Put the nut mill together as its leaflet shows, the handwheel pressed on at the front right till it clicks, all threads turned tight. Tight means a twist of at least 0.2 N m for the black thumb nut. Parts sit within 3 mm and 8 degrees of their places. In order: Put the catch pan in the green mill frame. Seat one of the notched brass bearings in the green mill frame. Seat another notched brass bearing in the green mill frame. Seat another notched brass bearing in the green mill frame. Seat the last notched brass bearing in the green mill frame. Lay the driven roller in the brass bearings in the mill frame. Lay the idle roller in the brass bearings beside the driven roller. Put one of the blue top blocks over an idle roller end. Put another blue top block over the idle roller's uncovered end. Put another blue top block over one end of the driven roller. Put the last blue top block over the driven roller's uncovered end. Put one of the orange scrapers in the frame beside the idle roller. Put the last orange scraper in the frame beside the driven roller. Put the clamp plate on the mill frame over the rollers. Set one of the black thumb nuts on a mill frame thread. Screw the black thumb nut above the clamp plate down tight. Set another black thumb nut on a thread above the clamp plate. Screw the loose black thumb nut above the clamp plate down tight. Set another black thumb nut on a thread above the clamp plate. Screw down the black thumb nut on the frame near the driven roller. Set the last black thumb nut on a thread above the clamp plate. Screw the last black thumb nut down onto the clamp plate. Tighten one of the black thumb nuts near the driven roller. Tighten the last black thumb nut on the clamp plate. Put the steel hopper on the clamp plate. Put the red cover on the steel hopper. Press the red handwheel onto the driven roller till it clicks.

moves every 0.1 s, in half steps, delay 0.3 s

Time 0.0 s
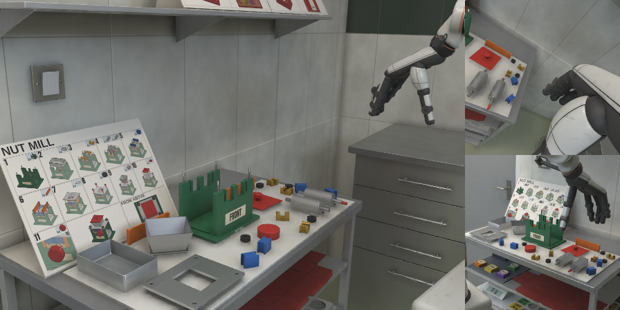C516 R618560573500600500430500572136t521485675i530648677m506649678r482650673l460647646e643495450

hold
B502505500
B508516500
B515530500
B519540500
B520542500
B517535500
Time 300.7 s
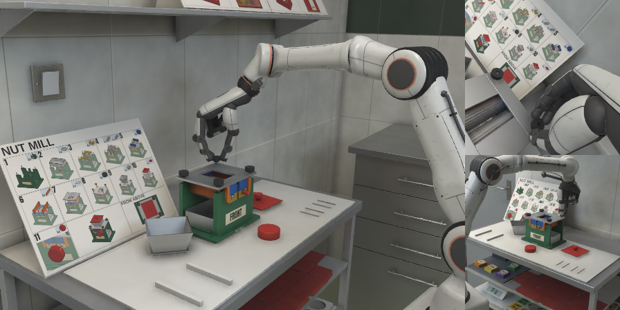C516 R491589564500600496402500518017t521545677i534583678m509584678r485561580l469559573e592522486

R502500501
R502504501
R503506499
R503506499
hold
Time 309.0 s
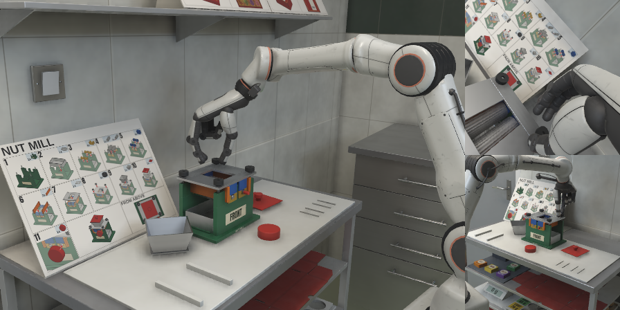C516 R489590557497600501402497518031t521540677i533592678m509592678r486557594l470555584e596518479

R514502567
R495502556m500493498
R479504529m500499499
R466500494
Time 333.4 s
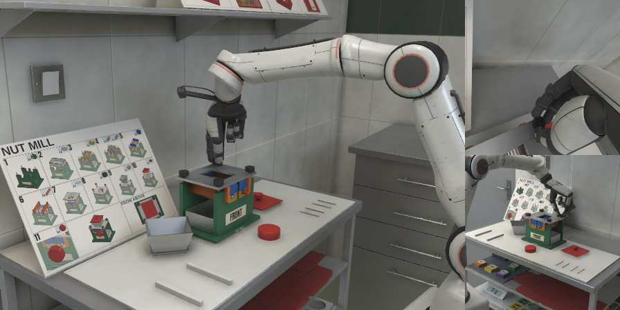C516 R491591562499600504494496600011t515553675i534584678m508587677r485561579l469559572e587520473

R503504499498532499500
R503504499498534499500
R503504499498534499500
R503504497498532499500
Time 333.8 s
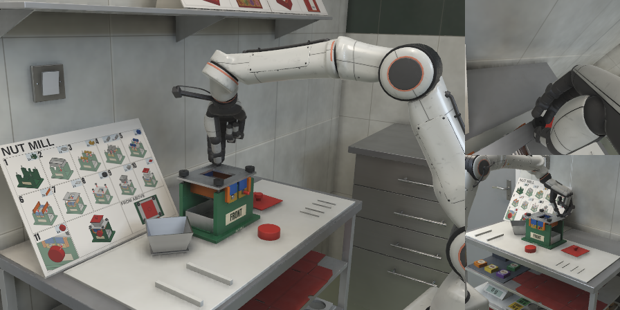C516 R490591562499600504506496600012t516553675i534585677m507587677r485561579l469559572e583522474

R505504498498522499500
hold
R505504498
hold
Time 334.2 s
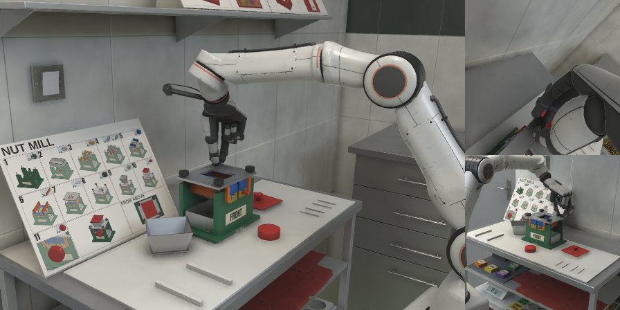C516 R490591562500600504526496596012t517553675i534585677m507587677r485561579l469559572e577526476

Rt515527489i496485494m500486494
Rt505509497i499495498m500495498
Rt500499500i500501500m500501500
Rt500499500i500501500m500501500
R504502499t501498500i499502500m500501500
Rt501497500i499502500m500501500
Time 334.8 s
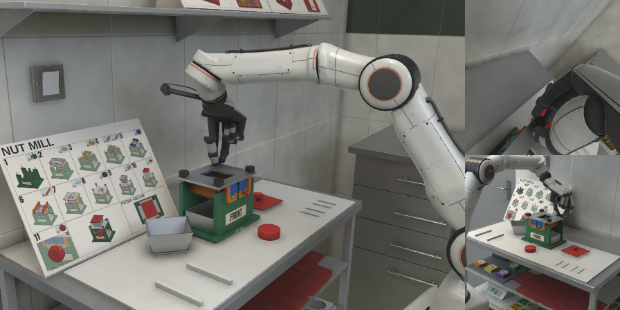C516 R490591562501600504527496596014t517552675i535586677m507588677r485561579l469559572e577526476

Rt502492501i499506500m500505500r500499502l500499502
Rt504489501i499506500m501507500r500500505l500500504
Rt505487502i499506500m501504500r500499506l500498504
Rt505488502i500501500m501500500r501495506l501497508
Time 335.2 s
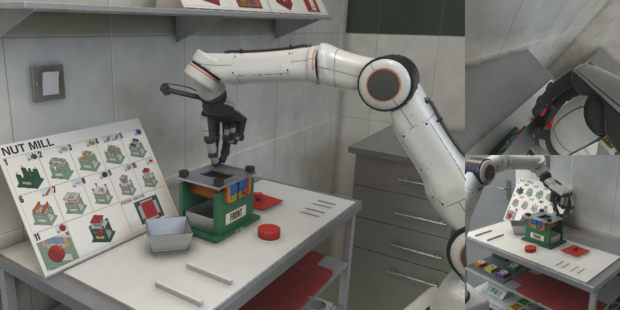C516 R490591562501600503528497596019t517550675i534590678m507591678r485561580l469559573e576526477

Rt504491502i500498500m501497500r500496506l501498505
Rt503493501r500499506l501500504
R503502499501498498500t502494501r500501505l501500502
R504500501501492498500t501495501r500500503l501499503
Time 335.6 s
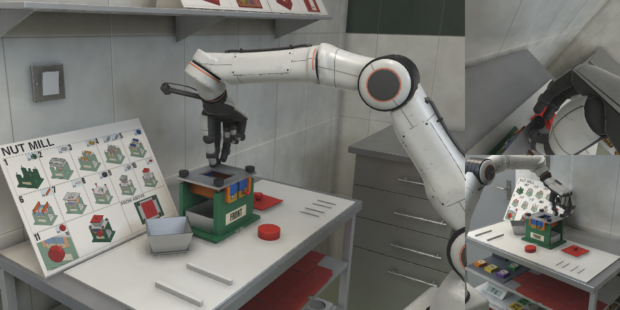C516 R491591562501600503529497596033t522539676i534594678m509594678r486556588l469556581e576526477

R503498503502480501500t500497501r500500503l501500502
R506498502502458501500t499498501l501500502
R506498500500438500500t498500501r500500501
R507500498500426500500
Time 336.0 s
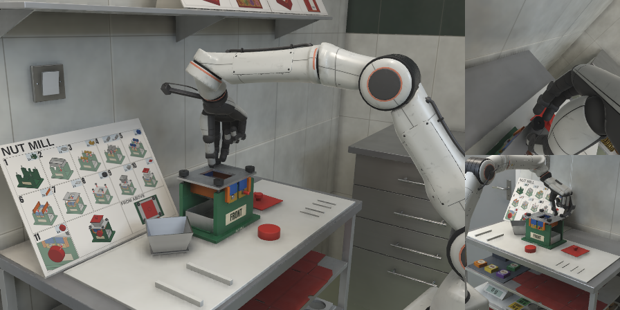C516 R491591563501600503522497598035t524536677i534592678m509593678r486557593l470556584e578525476

R506500500501422503500t497502500
R506500500501428503500t497502500
R506500500501436503500t496502500
R504500499501442504500
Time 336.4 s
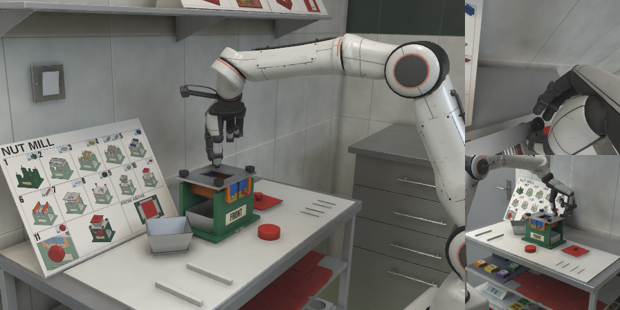C516 R491591563500600503471498596034t524537677i534592678m509593678r486557594l470556585e591518473

R506500502501446504500
R506500502501450504500t498500499
R506500502499450502500
R506500502499448502500
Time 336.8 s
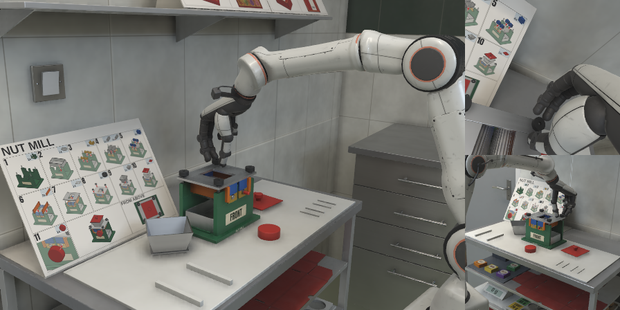C516 R491591563499600502432497573031t521540677i534592678m509593678r486557594l470556585e597516473

R501500503499446504500
R502498501499448504500
R504498501499452502500
R504498501499458502500t500500501
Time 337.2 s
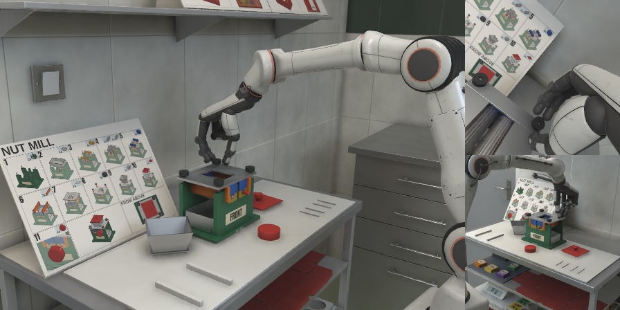C516 R491591563498600502409497542031t520540676i534592678m509593678r486557594l470556585e596518478

R502498501499474504500t501500500
hold
R503500499497498501500t501500500
hold
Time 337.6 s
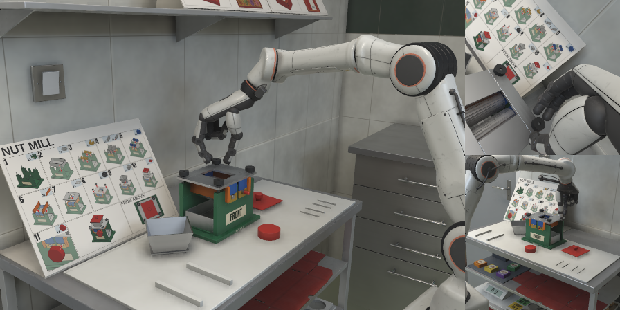C516 R491590563496600501401496514031t520540677i534592678m509593678r486557594l470556585e594521484

hold
hold
Rt501499500
hold
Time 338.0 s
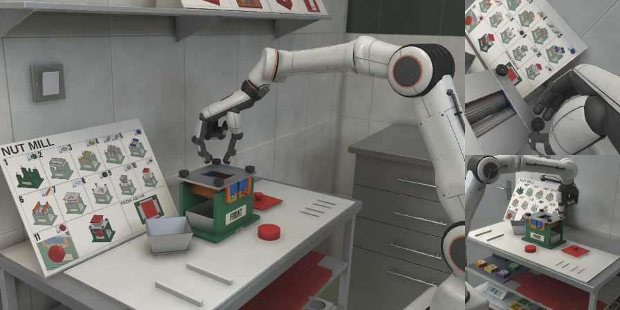C516 R492591563496600500401496513031t521540676i534592678m509593678r486557594l470556585e594521485

hold
R503502499503500499500t500503500i500498500m500497500
R502504501t500504500i500496500m500496500
Rm500496500
R500504500500504500500t500504500i500496500m500496500
R501506498500516500500t499504500i500496500m500496500
R501506498501530503500t500505500i500501500m500496500
R501506496501536503500t500506500m499500500
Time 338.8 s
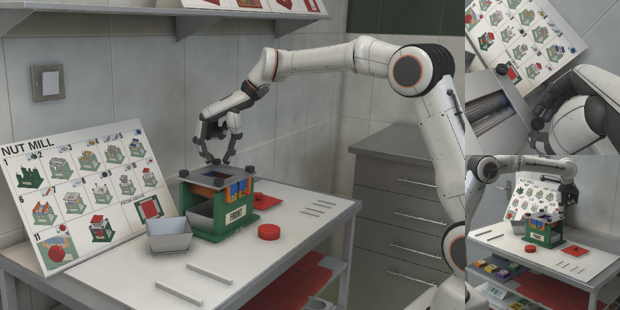C516 R492591564497600501401497514025t522543677i534589678m509589678r486557594l470556585e594521484

R501508496502538501500t501506500m500501500
R499508496502538501500t502505500
R499508496500536500500t502503500
R499508496500536500500t504514495i499494498m500493497r500500498l500500498
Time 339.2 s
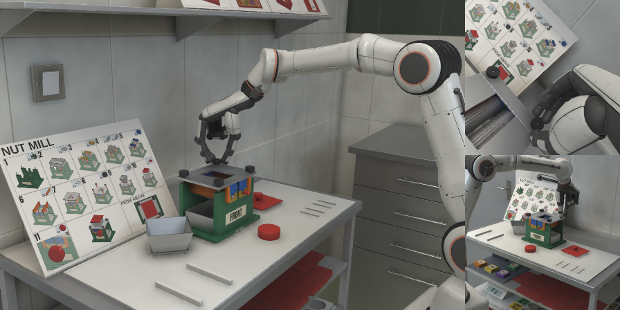C516 R492591564497600501406497535020t519547677i534589678m509587678r486557594l470556585e596518479

R498506495502536501500t506527490i498487496m499486494r500500496l500500496
R498506495502522501500t508538484i497482494m499482492r500500496l501500496
Ri497482494r500500496l501501496
Rt510536485r500500496l501501496
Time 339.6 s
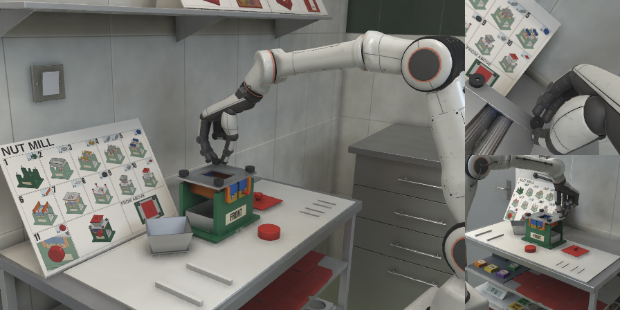C516 R492591563498600502419497559016t517550676i534589677m509586677r486557593l470556584e597516475

Rr500500496
R497504497502502501500t511536485r500501496l500501497
R499504497502516501500r500501496l500501497
R499504497500530500500
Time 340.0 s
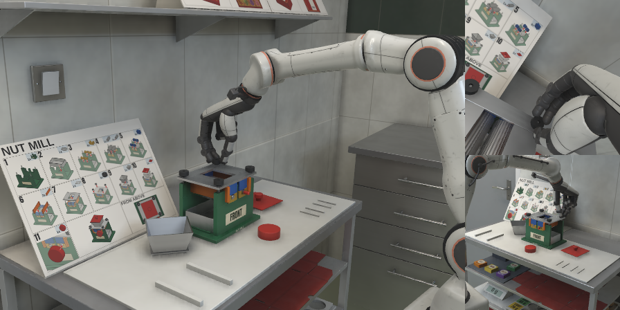C516 R492591563498600502423497564012t516552675i534587677m509584677r486557588l470557578e597516474

R501504498500536500500t512536485r499501496l500501497
R501504498500536500500
R503504499502524501500t515536485r499501497l500501498
Rt516535485m498483492r500502498
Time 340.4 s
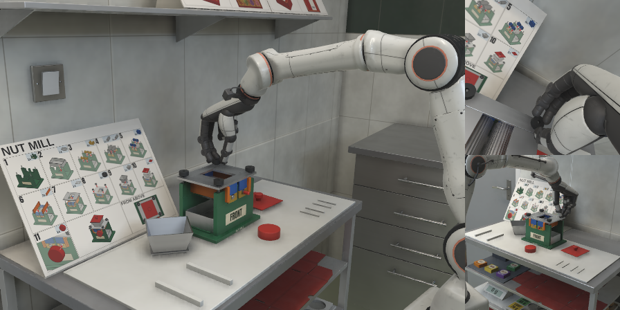C516 R492591563498600503433497574012t513552675i534586677m509584677r486558583l470558575e597516473

hold
hold
R502502501498516499500t518535485r499502499
R500502500498532499500
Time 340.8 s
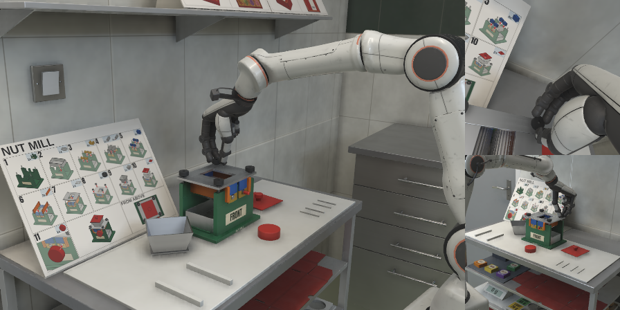C516 R492591563498600504443496582011t512553675i534586677m508585677r486559580l469559573e596516472

R501502498500540500500
R501502498501538498500
R501502498501524498500t520534486i496483494
Ri496480493m500492496
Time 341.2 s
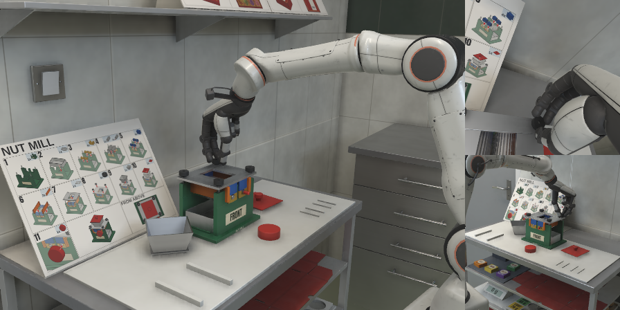C516 R491591563499600503455497589011t512553674i534586677m508585677r485561579l469559572e594517472

hold
hold
R498502499500516500500
R499500497500532500500t519533486i495479492m501492497
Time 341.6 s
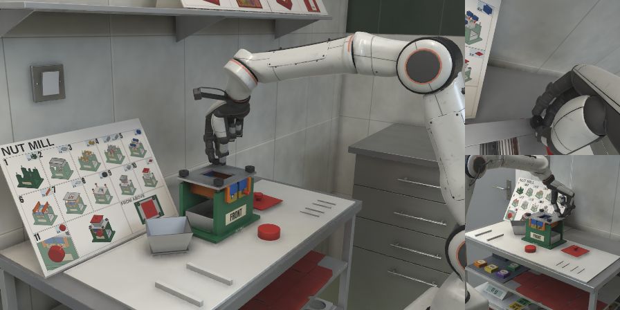C516 R492591563500600503468497595007t514555674i535587677m507579674r485561579l469559572e592517472

R499500497500538500500
R501500498500536500500
R501500498500524500500t521531486i495478491
hold
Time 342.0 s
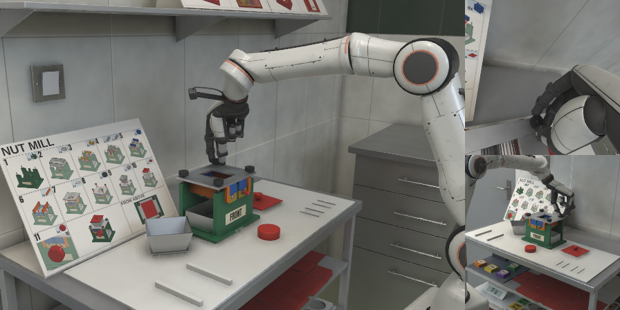C516 R492591563500600504483496598006t513556674i535588678m508579675r485561579l469559572e589519472

hold
Rt516524491i496483494m499493497
Rt506508498i498494498m500498499
R501500498t500499500i500501500m500501500l500500501
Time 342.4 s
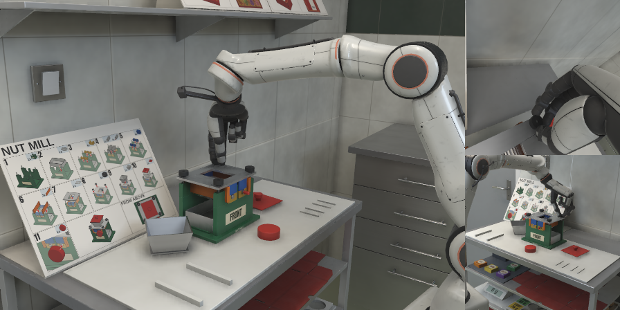C516 R492591563500600504496496600006t513556674i535587677m509579675r485561579l469559572e587520473

Rt501498500i500502500l500500501
Rt501498500i500502500m500501500l501500500
Rt502498500i499502500m500502500l501500500
Rt503491501i499505500m500507501r500499502l501499501
Rt507485502i499508500m500511501r500500505l500499502
